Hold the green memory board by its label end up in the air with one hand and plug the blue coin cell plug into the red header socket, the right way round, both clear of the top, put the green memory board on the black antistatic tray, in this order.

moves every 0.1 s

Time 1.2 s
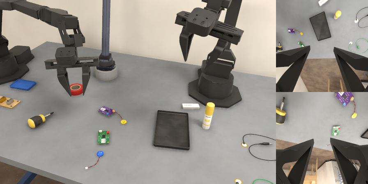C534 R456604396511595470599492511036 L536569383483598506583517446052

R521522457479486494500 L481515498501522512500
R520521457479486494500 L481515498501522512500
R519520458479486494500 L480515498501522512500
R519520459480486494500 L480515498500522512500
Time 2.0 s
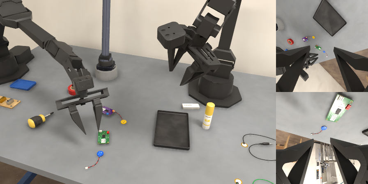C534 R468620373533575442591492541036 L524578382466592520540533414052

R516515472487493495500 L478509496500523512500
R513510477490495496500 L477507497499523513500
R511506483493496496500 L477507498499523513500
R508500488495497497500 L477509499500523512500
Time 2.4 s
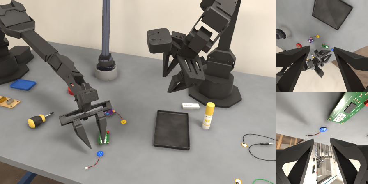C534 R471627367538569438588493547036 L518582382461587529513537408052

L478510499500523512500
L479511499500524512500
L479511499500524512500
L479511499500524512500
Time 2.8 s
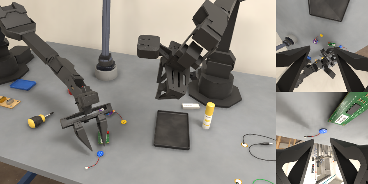C534 R472628367539568438588493548036 L513587381461583540485537408052

L479510499500523512500
L480509499500523512500
L481509498500522512500
L482508498500521511500
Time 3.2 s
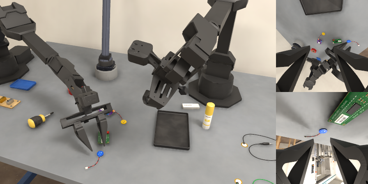C534 R472628367539568438588493548036 L508592381462578550459535416052

L484507498500518510500
L486504499500515508500
L489501499499511506500
L492498499499507504500
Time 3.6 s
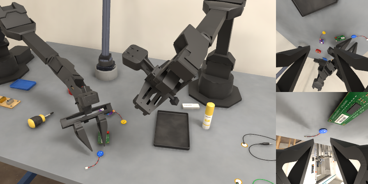C534 R472628367539568438588493548036 L504595381465575556444532423052

L495496499499504503500
hold
hold
R504492495
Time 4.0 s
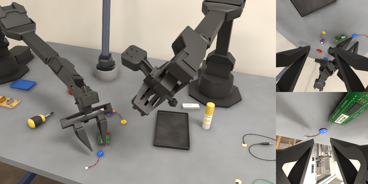C534 R472628367539568438588493548036 L504595381466575557442532425052

R505496496499499498500
R506500496
R506502496500500497500
R506501495500500497500
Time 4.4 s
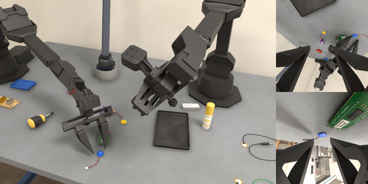C534 R472631367539569439587493548036 L504595381466575557442532425052

R505498495
R504494495
hold
hold
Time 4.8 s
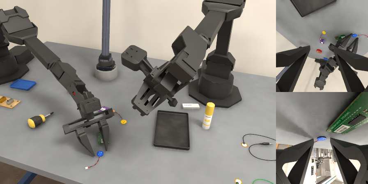C534 R473633366540569439587492548036 L504595381466575557442531425052

R503490495498500498479
hold
hold
hold
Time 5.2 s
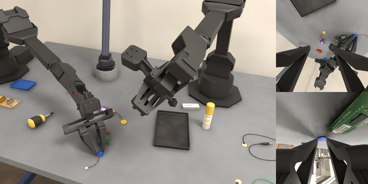C534 R473633366540569439587492548019 L504595381466575557442531425052

R503489496498500498492
hold
R503487496
R502476497497499497504
R501465498496498496500
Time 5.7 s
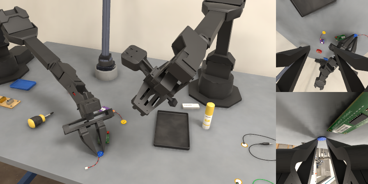C534 R473633366539569439587492548019 L504595381466575557442531425052

R498461500495494495500
R493458501495491495500
R489456501494487494500
R485455499494484494500
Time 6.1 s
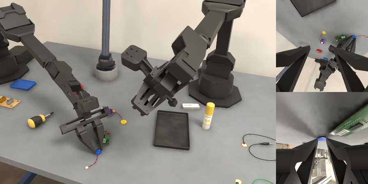C534 R471632368544569443583493556019 L504595381466575557442531425052

R484456498494485494500
R485458496494488493500
R487461496495491493500
R488463496495492493500
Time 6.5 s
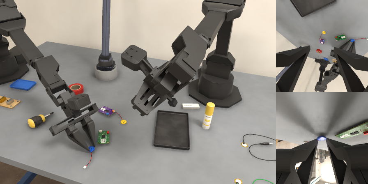C534 R466630369553568449572495569019 L504595381466575557442531425052

R488464496495492494500
R488464496495492495500
R489464496495492495500
R490465497496491494500
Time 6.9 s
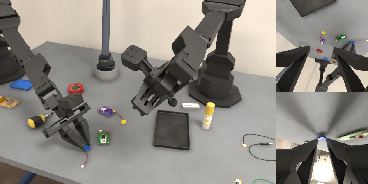C534 R461630370559567455563496577019 L504595381466575557442531425052

R488465498496487494500
R485466498496483494500
R483472497496480494500
R482478497496478495500
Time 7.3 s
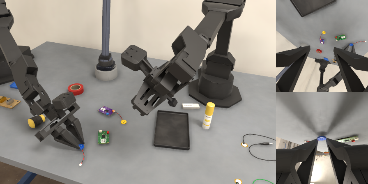C534 R457630370567566466548497588019 L504595381466575557442531425052

R482480497496477495500
R482482498496477496500
R483483497496476496500
R483487497497476496500
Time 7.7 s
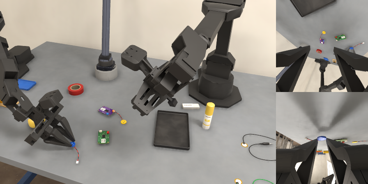C534 R451627371576563482524498597019 L504595381466575557442531425052

R483489497497475497500
R482490496497475497500
R482491496497476497500
R483493497497479498500
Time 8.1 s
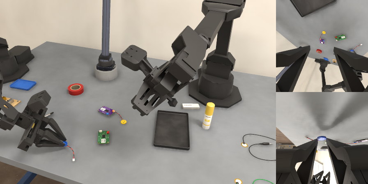C534 R447626371579561500501500600019 L504595381466575557442531425052

R487495497497483498500
R491497497497487498500
R495497496
R497497496
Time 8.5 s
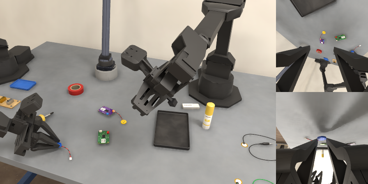C534 R442628371579560514482501598019 L504595381466575557442531425052

R499495496498498499500
hold
hold
hold
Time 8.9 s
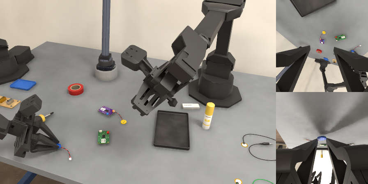C534 R442628371578560515480501598019 L504595381466575557442531425052

hold
R501494496498500501500
R502496496497501502500
R502496496497501502500
R503494497
